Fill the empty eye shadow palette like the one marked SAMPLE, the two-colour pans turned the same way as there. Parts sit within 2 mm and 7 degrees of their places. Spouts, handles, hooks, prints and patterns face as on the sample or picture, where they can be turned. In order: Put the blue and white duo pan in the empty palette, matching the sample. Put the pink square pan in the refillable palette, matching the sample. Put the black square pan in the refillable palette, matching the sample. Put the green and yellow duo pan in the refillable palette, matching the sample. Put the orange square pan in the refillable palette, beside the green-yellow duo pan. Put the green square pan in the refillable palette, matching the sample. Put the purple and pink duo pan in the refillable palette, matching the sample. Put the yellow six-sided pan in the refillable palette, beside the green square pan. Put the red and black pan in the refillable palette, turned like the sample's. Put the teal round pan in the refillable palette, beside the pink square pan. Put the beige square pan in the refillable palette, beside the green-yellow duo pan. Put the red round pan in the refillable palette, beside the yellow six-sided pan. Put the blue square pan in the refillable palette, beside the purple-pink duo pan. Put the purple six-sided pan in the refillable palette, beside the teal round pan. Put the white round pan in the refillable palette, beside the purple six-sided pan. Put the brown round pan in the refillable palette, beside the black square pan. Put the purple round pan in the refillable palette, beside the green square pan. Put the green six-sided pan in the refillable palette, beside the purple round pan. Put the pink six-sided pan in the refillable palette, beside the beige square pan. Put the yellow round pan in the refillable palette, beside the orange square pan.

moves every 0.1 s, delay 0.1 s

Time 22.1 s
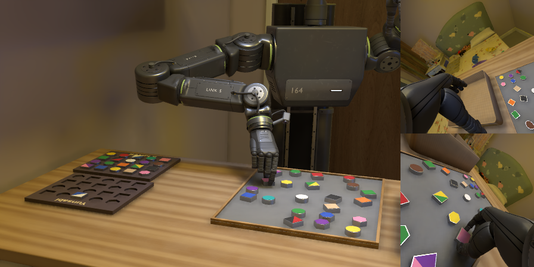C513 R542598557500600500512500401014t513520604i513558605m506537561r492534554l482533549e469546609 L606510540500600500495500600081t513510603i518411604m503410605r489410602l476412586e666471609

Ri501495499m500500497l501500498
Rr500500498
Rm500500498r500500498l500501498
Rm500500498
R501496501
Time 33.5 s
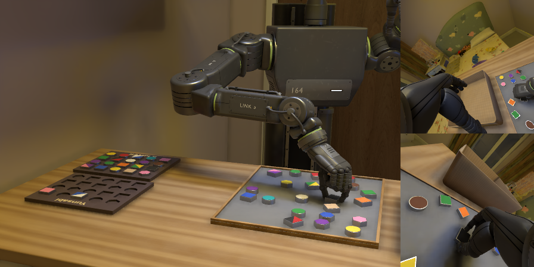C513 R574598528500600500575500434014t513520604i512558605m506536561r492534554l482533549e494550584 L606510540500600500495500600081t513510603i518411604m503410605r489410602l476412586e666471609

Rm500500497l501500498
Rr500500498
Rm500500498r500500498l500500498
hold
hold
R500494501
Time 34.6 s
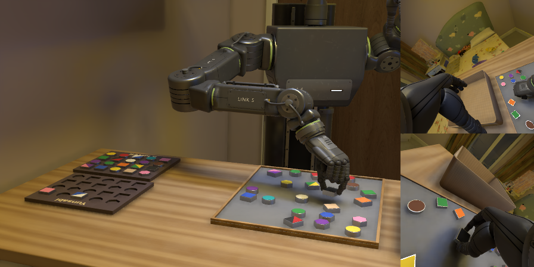C513 R571592528500600500571500430014t512521605i513557606m506537556r492534550l482533545e491547585 L606510540500600500495500600081t513510603i518411604m503410605r489410602l476412586e666471609

R449489510500513500500e464490526
R440494512500514500500e459488533
R434498513500514500500
R432499514500514500500
R431499514500514501500
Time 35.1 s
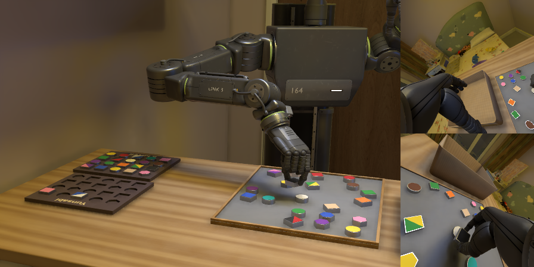C513 R547590533501600500557499418014t512520605i513557605m506538556r492535550l482534545e475543599 L606510540500600500495500600081t513510603i518411604m503410605r489410602l476412586e666471609

R431499514501514501500
R431499514501515501500
R431499515501515500500
R431500515500515500500
R431499515500514500500
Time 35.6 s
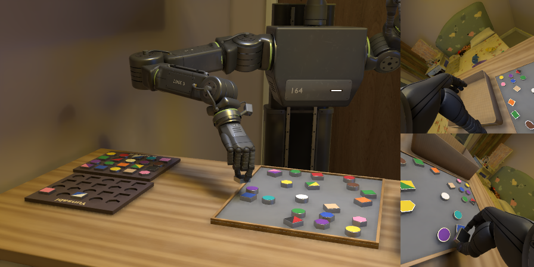C513 R519589538501600500539500408014t512520605i513557605m506538556r492535550l482534545e463538618 L606510540500600500495500600081t513510603i518411604m503410605r489410602l476412586e666471609

R431499514500514501500
R431499514500514501500
R431499514500514501500
R431499514500514501500
R432499514500515500500t501507499i500494499
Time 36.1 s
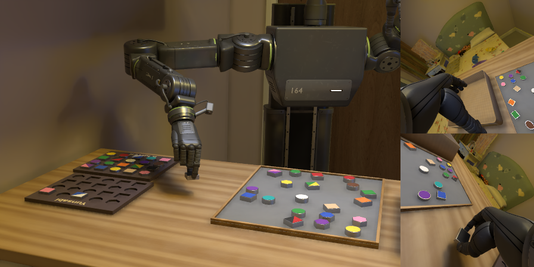C513 R491590544500600500520500402014t512520605i513557605m506538556r492535550l482534545e458531635 L606510540500600500495500600081t513510603i518411604m503410605r489410602l476412586e666471609

R431499514500515500500
R431499514500515501500
R431499514500514501500
R431499514500514501500
R431498515500514500500e499496513
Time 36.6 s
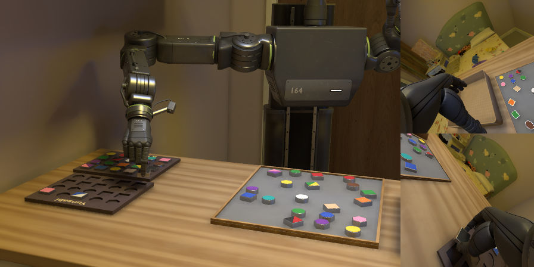C513 R462590549500600500500500400014t513521605i512558606m506537556r492535550l482534545e457526644 L606510540500600500495500600081t513510603i518411604m503410605r489410602l476412586e666471609

R431498515500515500500e499501510
R431499515500515501500e500502506
R434499514500515501500
R437500513500514501500
R446503511500513501500
